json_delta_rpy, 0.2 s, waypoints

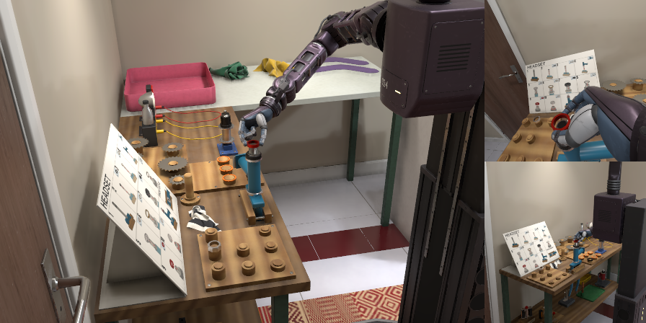R 387 -224 1013, 15 81 -57, 98 -18 0, 18, tips 12 18 105, 12 58 105, 5 38 53, -9 36 47, -18 35 43. Base. Camera 611 913 1557, -15 -88 -46, -98 19 -4

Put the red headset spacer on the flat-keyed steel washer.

{"arm": {"position": {"x": -0.6, "y": -0.2, "z": -3.1}, "grip": 0.03, "thumb": {"thumb_x": 0.6, "thumb_y": 12.0, "thumb_z": -2.4}, "index": {"index_x": 2.1, "index_y": -11.4, "index_z": -2.6}, "middle": {"middle_x": 0.0, "middle_y": 0.0, "middle_z": -0.1}, "ring": {"ring_x": -0.1, "ring_y": 0.2, "ring_z": -0.3}, "little": {"little_x": 0.3, "little_y": 0.0, "little_z": 0.0}}}
